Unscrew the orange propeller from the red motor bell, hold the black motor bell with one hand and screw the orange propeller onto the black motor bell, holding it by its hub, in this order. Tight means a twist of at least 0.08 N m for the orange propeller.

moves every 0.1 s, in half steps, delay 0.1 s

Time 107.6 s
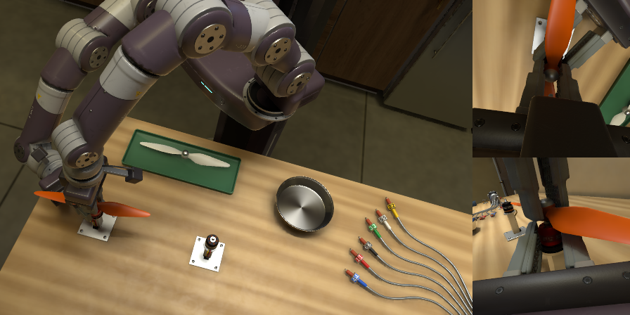C558 R463713339573487433432499426028e448671416 L462710341500600500497500600019e503603370

L501498502501388502500
L501498502500388500500
L501498502500390500500
L501498502501390502500
L501498502501388502500
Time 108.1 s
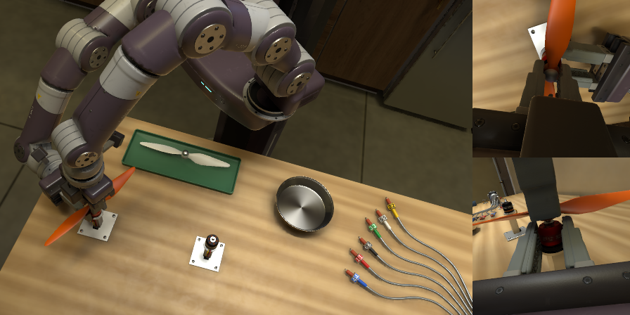C558 R463713339573487433432499426028e448672416 L462710342500600500418500557019e503603370

L501498502500388500500
L501498502500390500500
L501498502499398503513
L501498502498436501500
L501498502500478500500
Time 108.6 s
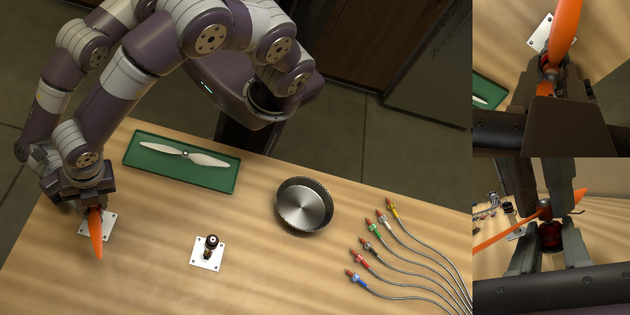C558 R463713339573487433432499426028e448672416 L462710342500600500408500461032e503603370

hold
L501496502
L501486502500516500500
L501478502500538500500
L501482502500568500500
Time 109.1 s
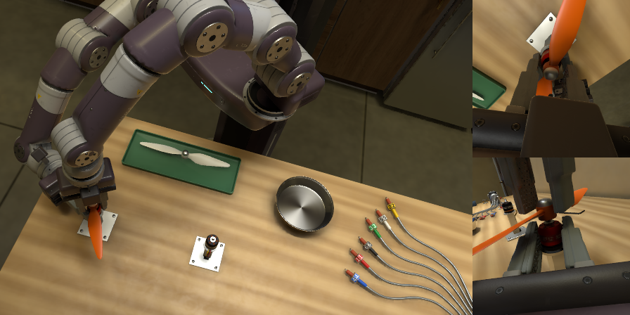C558 R463713339573487433432499426028e448672416 L462707341500600500404500473032e504602370

L501490502500596500500
L501494502500608500500
L501498502499610498500
L501498502499612498500
L501498502500612500500
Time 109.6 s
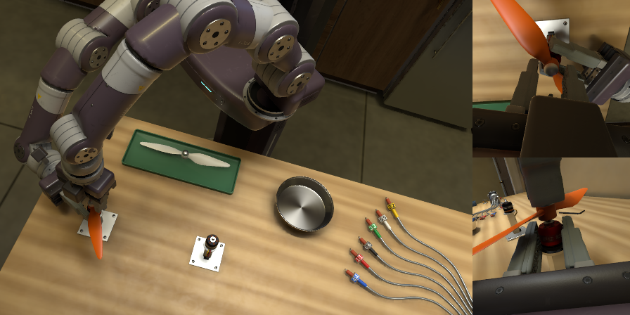C558 R463713339573487433432499426028e448671416 L462706341500600500424500564032e504601371

L501498502500612500500
L501498502500610500500
L501498502500610500500
L501498502498612501500
L501498502497612499500
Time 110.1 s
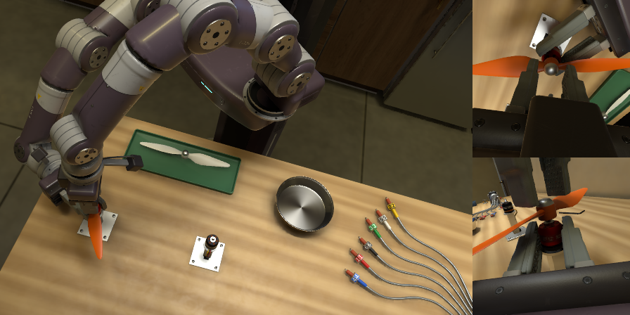C558 R463713339573487433432499426028e448671416 L462706341499600500518500598032e504601370

L502500503499610498500
L501502502499610498500
L501504502500606500500
L499510503500582500500
L501518502500552500500
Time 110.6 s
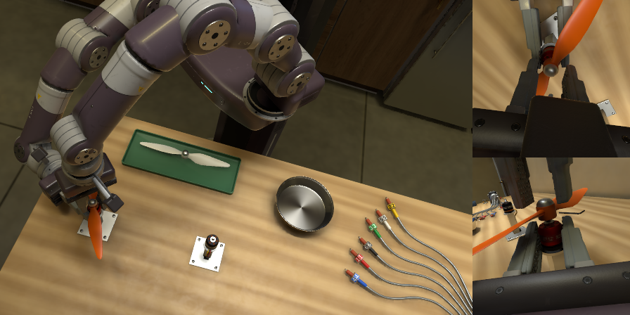C558 R463713339573487433432499426028e448671416 L462707341500600500588500548032e504602370

L501512502498524501500
hold
L501498502500500500500
L501498502500500500468
hold
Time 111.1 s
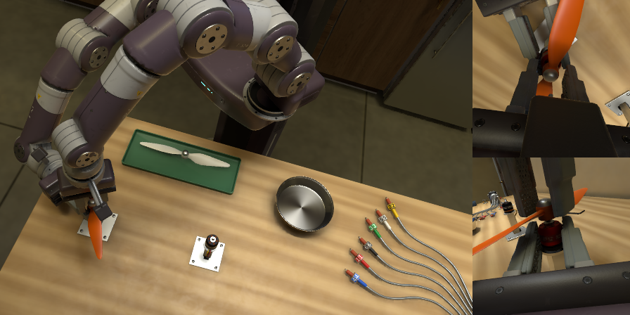C558 R463713339573487433432499426028e448671416 L462709341500600500595500533021e503603370

hold
hold
L501498502500492500500
L501498502500454500500
L501498502500412500500
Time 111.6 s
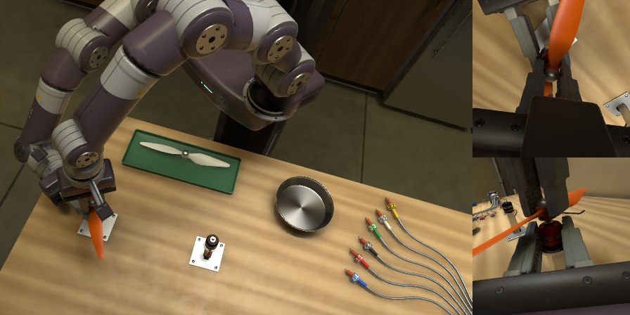C558 R463713339573487433432499426028e448671416 L462709341500600500589500546019e503603370

L501498502500392500500
L501498502501390502500
L501498502501390502500
L501498502500390500500
Re502502499 L501498502500388500500e494496497
